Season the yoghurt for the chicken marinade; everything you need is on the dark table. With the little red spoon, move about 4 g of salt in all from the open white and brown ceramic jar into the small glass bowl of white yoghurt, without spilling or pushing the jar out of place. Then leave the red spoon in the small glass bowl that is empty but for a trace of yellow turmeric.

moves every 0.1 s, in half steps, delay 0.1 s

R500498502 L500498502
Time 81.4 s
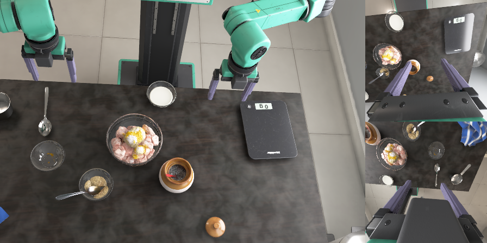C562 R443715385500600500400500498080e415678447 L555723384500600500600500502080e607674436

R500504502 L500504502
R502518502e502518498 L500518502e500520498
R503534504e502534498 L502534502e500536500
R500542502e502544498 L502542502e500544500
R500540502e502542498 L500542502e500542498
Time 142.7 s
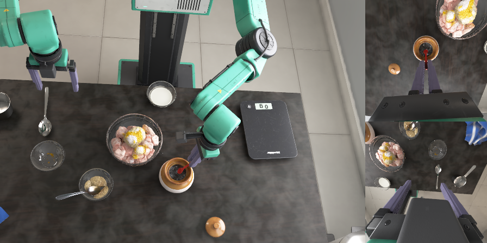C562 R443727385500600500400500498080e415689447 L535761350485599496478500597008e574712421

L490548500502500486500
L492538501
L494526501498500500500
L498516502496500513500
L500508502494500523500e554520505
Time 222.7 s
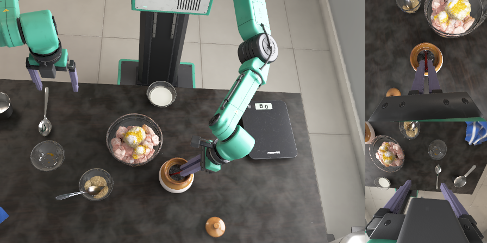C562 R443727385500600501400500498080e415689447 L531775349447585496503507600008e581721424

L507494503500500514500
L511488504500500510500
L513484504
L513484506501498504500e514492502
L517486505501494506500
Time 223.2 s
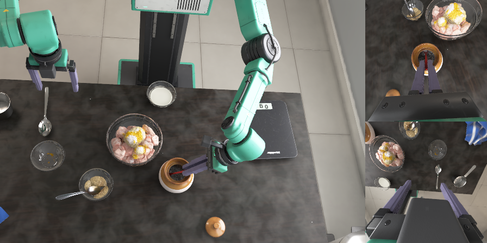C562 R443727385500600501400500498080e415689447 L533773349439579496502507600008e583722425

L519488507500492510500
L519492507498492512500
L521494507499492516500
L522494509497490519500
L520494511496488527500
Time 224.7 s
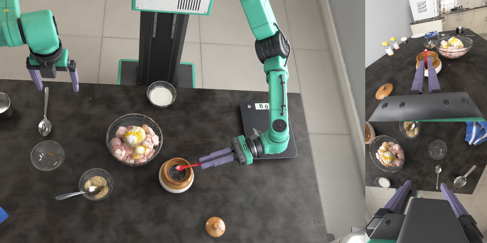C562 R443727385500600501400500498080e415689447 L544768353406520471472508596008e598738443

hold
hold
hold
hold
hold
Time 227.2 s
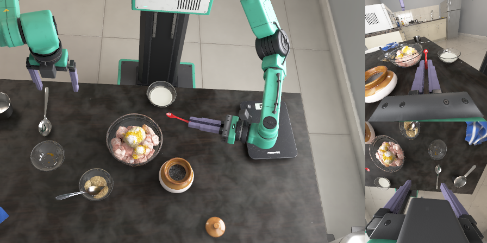C562 R443727385500600501400500498080e415689447 L535772392405517527528508596008e600741447

L486512551497520494500
L486514551497520492500
L487512553494518489500
L488508551491514483500
L491504544488508476500
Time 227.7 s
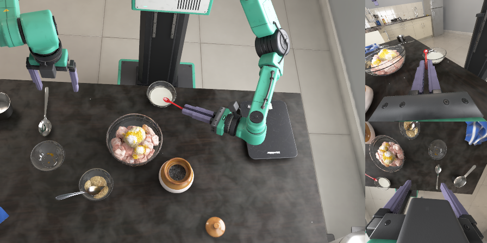C562 R443727385500600501400500498080e415689447 L532775404412524541544508589008e601742450

L495500533485502470500
L498496523483500468500
L498492511483500468500
L497490505483500470500
L496488503483500468500
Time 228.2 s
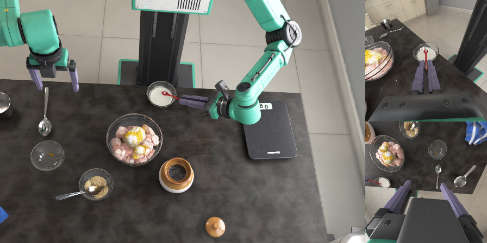C562 R443726385500600501400500498080e415689447 L530775412424552539550508587008e610737455

L497488505485500468500
L495488505485500468500
L493486505483500468500
L491484508483500468500
L489484508483500468500
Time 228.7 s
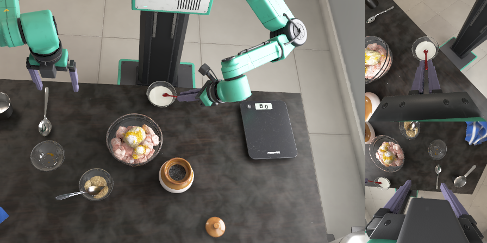C562 R443727385500600501400500498080e415689447 L529772412444578528552507585008e611733452

L489484508483500468500
L487482508483500468500
L486484511483500468500
L486484511483500468500
L488486510483500468500e458488454
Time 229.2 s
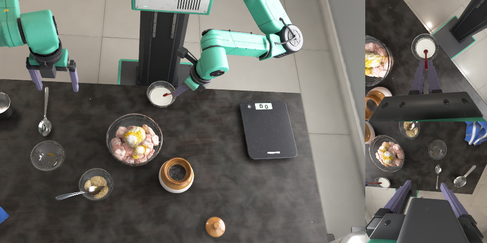C562 R443727385500600501400500498080e415689447 L525768415472595512553505584008e603732441

L489488508485500474500e465482459
L491492506491500483500e475482470
L497496505497500492500
hold
hold
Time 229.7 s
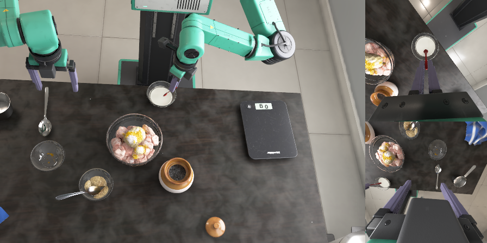C562 R443727385500600501400500498080e415689447 L522766416489599503554503584008e597728435

hold
hold
hold
hold
hold
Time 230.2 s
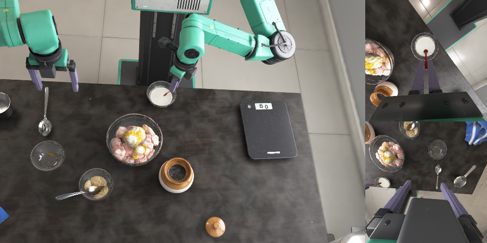C562 R443727385500600501400500498080e415689447 L523766416489599503554503584008e597728435

hold
L500480502e500482490
L500458498e505460481
L508448474503496508500e516444485
L515446447506488513500e521452494
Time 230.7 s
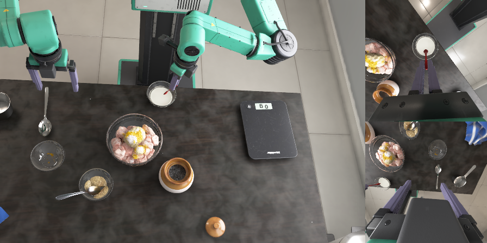C562 R443727385500600501400500498080e415689447 L522762415489599503554504584008e598724433

L521452434507480515500
L523460433504474513500
L524468437502468510500
L520474440501466508500
L518484440501466504500
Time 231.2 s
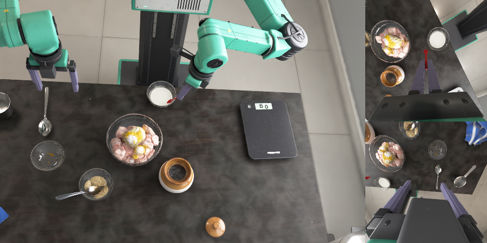C562 R443727385500600501400500498080e415689447 L528750397476597504533504594008e602716432

L518496440500466502500
L516500440498466502500
L516500440496464503500
L514498441498464500500
L512498441498466500500
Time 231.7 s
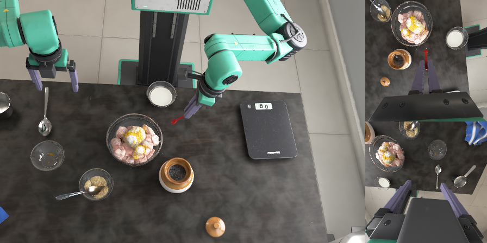C562 R443727385500600500400500498080e415689447 L532749382474596497504504600008e600715431

L512498441498466500500
L512500441498464500500
L510500439498464498500
L508500442498466498500
L507510448498470500500
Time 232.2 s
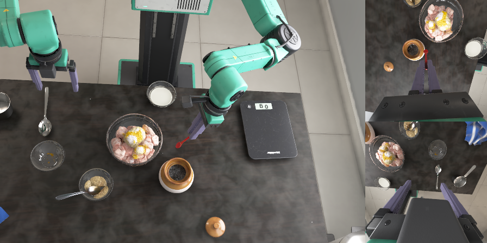C562 R443727385500600500400500498080e415689447 L534749365476596489472504596008e594714427

L507520458498476500500
L505522469498482500500
L505518479498486500500
L503510491
hold
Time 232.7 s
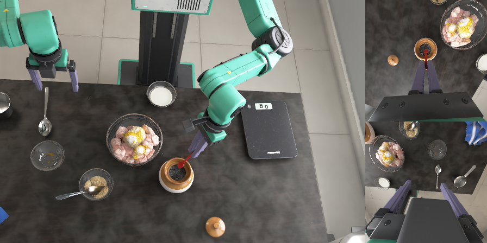C562 R443727385500600500400500498080e415689448 L536753354479596484452504588008e588714425

hold
L502498502
hold
hold
L498518500506500489500
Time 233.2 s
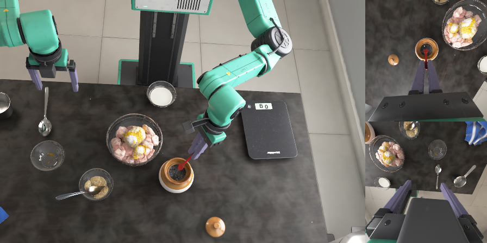C562 R443727385500600500400500498080e415689448 L536754354479596483452504587008e588714425

L494538499512500478500
L489546496516500473500
L489548494516500475500
L489548496514500477500
L491546495511500480500
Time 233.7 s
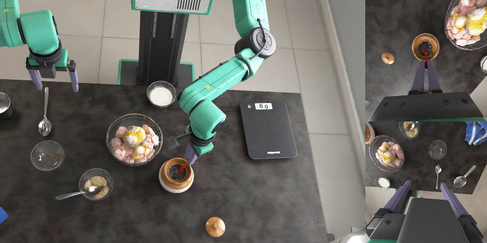C562 R443727385500600500400500498080e415689447 L534763352496600495452502588008e572712421

L495536497
L498524498
L500516502493498505500
L501506504490492512500
L503502506489490516500
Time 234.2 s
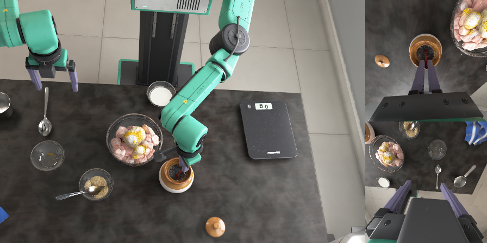C562 R443727385500600500400500498080e415689447 L532772351504600499452503588008e559711421

L501502506490488516500
L499502506490488516500
L497502505488490514500
L497504505488492514500e521548519
L498504502488490514500e498566525
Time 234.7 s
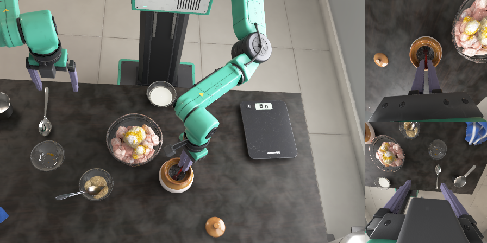C562 R443727385500600501400500498080e415689448 L531773352491599488443505582008e575719423

L496506501486484514500e479578532
L495506497486482514500e468574538
L497506496490486512500e472550529
L498504498493494505500
L500502500491498506500e494520515
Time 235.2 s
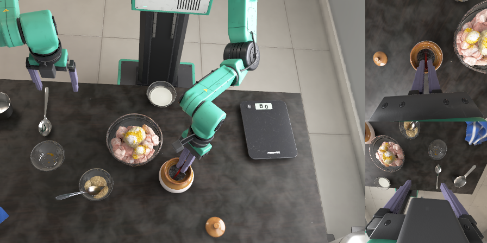C562 R443727385500600501400500498080e415689447 L530775351480595476432504574008e572737431

L503500504489500510500
L503496506488500512500e502532526
L503496504486500513500e497534531
L503498504486500513500
L500498502486500513500e496524525
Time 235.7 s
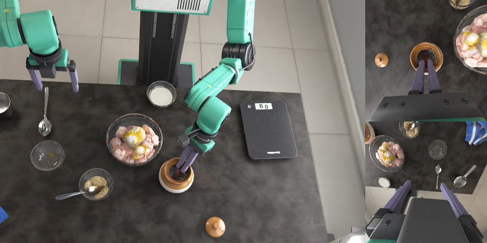C562 R443727385500600501400500498080e415689447 L530775351472590466431506572008e572744437

L500498500488500510500
L500496500488500510500e491520522
L502496502488500512500
L505494505488500512500e494522527
L507490507491500508500
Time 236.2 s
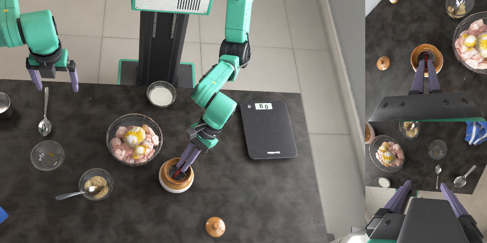C562 R443727385500600501400500498080e415689447 L530774351462582456431507572008e572751445

L508486511e490508512
L512484512496502503500
L512486512494506503500
L516490511493510505500
L516492513493510509500
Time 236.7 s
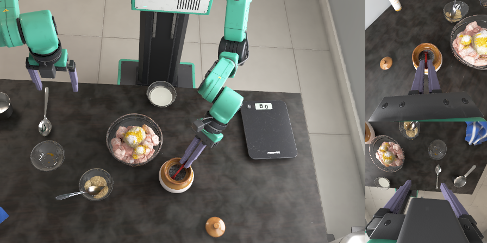C562 R443727385500600501400500498080e415689447 L532771353457576451432508573008e572754450

L519494515490510512500
L519494515488512514500
L520494511483514519500
L520492509478514526500
L517490507479514530500
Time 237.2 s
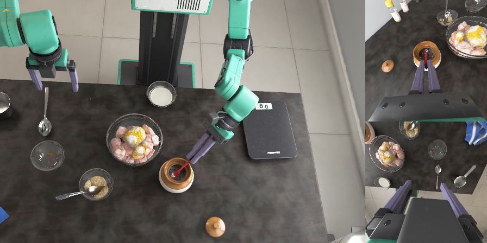C562 R443727385500600501400500498080e415689447 L537770356444566449439508579008e576757456

L515488504479514530500
L512488502477512530500
L513492504477510532500
L511496502479508532500
L509500503479508532500
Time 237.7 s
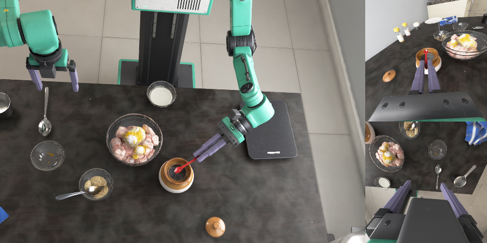C562 R443727385500600501400500498080e415689447 L541768357423536447446509584008e579759462

L504500501485504521500
hold
hold
hold
hold
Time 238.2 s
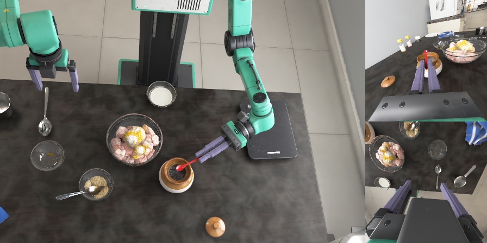C562 R443727385500600501400500498080e415689447 L542768357418518446447509584008e578759463

L501498506500504502500
L500500510500506502500
L501500516498508502500
L501500520498512502500
L500500524499514504500
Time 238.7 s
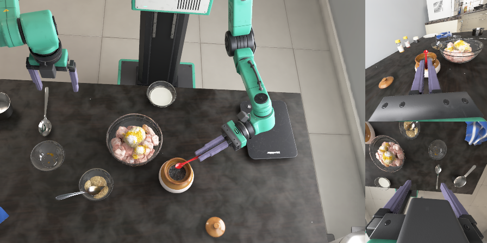C562 R443727385500600501400500498080e415689447 L542768359415517449450509586008e579759463

L499500531499518504500
L498500535497520505500
L498500539498524502500
L497500543500526502500
L496498547500528500500
